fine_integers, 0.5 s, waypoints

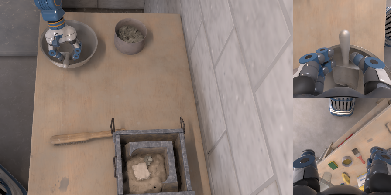R 447 26 1197, 0 0 -100, 0 100 0, 115, tips 0 -72 116, 15 70 117, -15 70 117. L 190 596 994, 43 -10 -90, -67 -70 -24, 31, tips 0 28 116, 16 -26 117, -15 -25 117. Camera 851 60 2134, -25 45 -86, 76 64 12
44678,2599,119682,1,-31410,10,11460,0,-7162,11576,1527,7044,11744,-1527,7044,11744,18966,59611,99447,-27443,11753,-6755,3131,0,2825,11595,1559,-2603,11686,-1490,-2528,11743

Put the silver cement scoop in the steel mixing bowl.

44678,2546,119688,0,-31413,1,11460,0,-7162,11576,1527,7043,11744,-1528,7043,11744,17248,58202,108889,-27440,11761,-6755,3167,0,2809,11620,1559,-2637,11685,-1496,-2569,11746
